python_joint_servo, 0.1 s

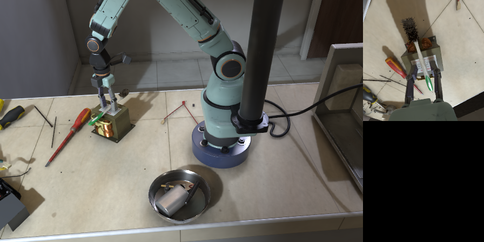R joints 1 35 -25 117 -17 29 -69, 323 -112 99, 0 0 -100, -82 57 0, 30. Camera 162 677 676, -5 -77 -64, -100 8 -1
arm.servo_j([0.016, 0.607, -0.444, 2.049, -0.289, 0.515, -1.211])
arm.gripper.move(0.030)

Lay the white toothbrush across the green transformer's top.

arm.servo_j([0.014, 0.592, -0.447, 2.048, -0.288, 0.530, -1.211])
